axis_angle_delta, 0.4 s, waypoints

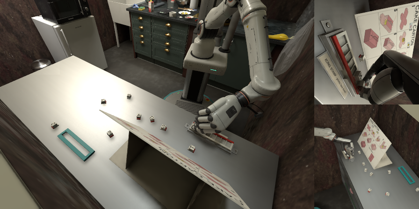R 720 74 47, -11 -69 -72, 98 -21 5, 5, tips 22 46 176, 24 82 179, 9 64 89, -14 61 79, -31 60 72. Base. Camera 1152 39 585, -65 -24 -72, -34 94 1

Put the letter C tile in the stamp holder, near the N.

position: 0.0 0.0 -0.3; rotation: 0.99 -0.15 -0.08 0.5; gripper: 0.0; thumb: 0.0 0.8 -0.2; index: 0.0 -0.8 -0.3; middle: 0.0 -0.1 0.1; ring: 0.0 0.0 0.0; little: 0.1 0.0 0.0
